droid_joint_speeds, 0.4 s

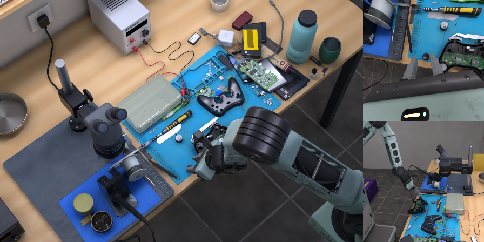R joints -39 45 -21 131 158 29 31, 673 47 60, 50 19 -84, 35 -94 0, 32. Torso joints 655. Camera 123 562 1716, 36 -31 -88, -65 -76 0

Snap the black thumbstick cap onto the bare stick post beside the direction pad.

[-0.05, 0.09, -0.07, -0.04, -0.05, 0.06, 0.10, 0.71, -0.001]
